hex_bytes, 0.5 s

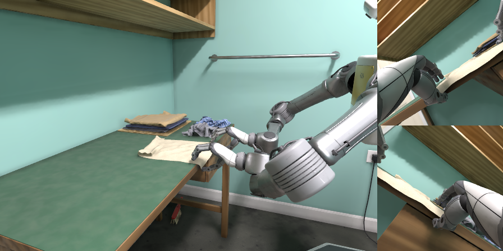R 125 371 1098, -76 58 28, -55 -81 20, 39, tips 14 21 134, 25 76 136, 6 77 135, -11 77 132. L 40 370 888, -75 58 32, 53 81 -23, 39, tips 14 -22 134, 25 -78 135, 6 -77 135, -11 -78 131. Base. Camera 1171, 0 25 97, 100 1 0

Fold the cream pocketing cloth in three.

80285B7D57F4804808C9280D84D8008007828017FF79A80080178780080A7A87D78148047FBC4380D7B38008008518007FF866800801853800800800800
